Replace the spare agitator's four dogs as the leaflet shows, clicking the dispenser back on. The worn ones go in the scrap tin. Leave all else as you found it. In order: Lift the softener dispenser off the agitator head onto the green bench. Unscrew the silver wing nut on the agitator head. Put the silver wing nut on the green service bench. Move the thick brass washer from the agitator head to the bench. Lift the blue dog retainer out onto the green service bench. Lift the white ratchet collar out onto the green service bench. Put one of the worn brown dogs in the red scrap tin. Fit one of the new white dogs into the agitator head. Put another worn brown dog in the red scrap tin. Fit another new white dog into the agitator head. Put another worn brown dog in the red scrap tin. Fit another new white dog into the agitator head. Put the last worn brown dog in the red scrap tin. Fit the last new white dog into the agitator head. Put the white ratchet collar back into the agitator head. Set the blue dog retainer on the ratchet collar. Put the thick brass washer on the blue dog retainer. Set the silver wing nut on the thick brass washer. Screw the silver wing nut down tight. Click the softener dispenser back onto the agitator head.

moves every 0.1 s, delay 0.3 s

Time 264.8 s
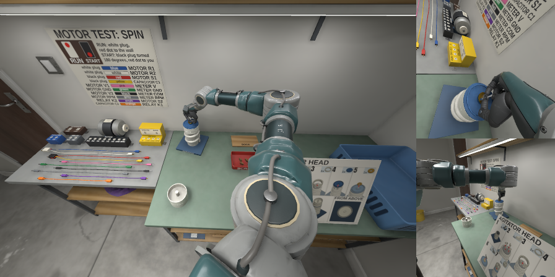C545 R476626410500600501428499569004t518533606i518559608m506544568r490540561l479540555e556560342 E445545

R500501497499524500500
R500500497500531500500m500501498r499501499l500501498
R500500497500534500500
R500500497500536500500
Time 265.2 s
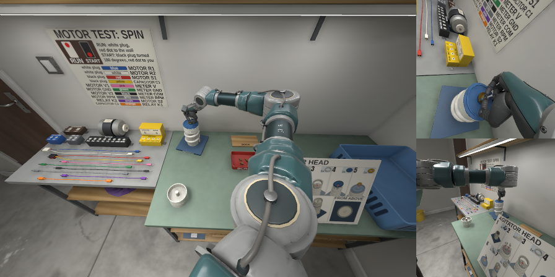C545 R476626410500600500434500575004t518533606i518559608m506544565r490541557l479541553e556560342 E445545

R499500497500536500500r500502499e481502507
R499500497501536500500
R499500497500536500500
R499500496500536500500
